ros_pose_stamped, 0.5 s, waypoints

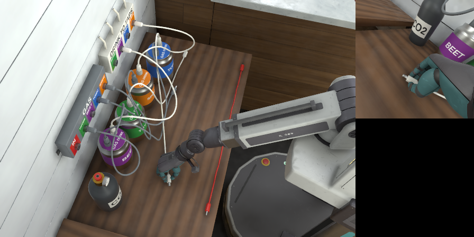R 490 354 777, -13 16 -98, 80 60 -1, 13, tips 15 35 122, 24 62 123, 7 62 123, -9 31 77, -18 32 69. Base. Camera 194 771 2155, 26 -42 -87, -85 -53 0
pose: {position: {x: 0.4896, y: 0.3537, z: 0.7767}, orientation: {x: -0.443, y: -0.891, z: -0.042, w: 0.093}}
gripper: {position: 0.0126}
thumb: {thumb_x: 0.0152, thumb_y: 0.0346, thumb_z: 0.1216}
index: {index_x: 0.0236, index_y: 0.0621, index_z: 0.1227}
middle: {middle_x: 0.0067, middle_y: 0.0622, middle_z: 0.1226}
ring: {ring_x: -0.0086, ring_y: 0.0312, ring_z: 0.0773}
little: {little_x: -0.0180, little_y: 0.0323, little_z: 0.0690}
base: {forward: 0.0000, left: 0.0000, turn_left: 0.000}

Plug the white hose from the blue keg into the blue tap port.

pose: {position: {x: 0.4910, y: 0.3435, z: 0.7895}, orientation: {x: -0.468, y: -0.875, z: -0.041, w: 0.115}}
gripper: {position: 0.0000}
thumb: {thumb_x: 0.0177, thumb_y: 0.0550, thumb_z: 0.1136}
index: {index_x: 0.0222, index_y: 0.0509, index_z: 0.1195}
middle: {middle_x: 0.0058, middle_y: 0.0509, middle_z: 0.1184}
ring: {ring_x: -0.0084, ring_y: 0.0292, ring_z: 0.0700}
little: {little_x: -0.0156, little_y: 0.0303, little_z: 0.0607}
base: {forward: 0.0001, left: 0.0001, turn_left: 0.000}
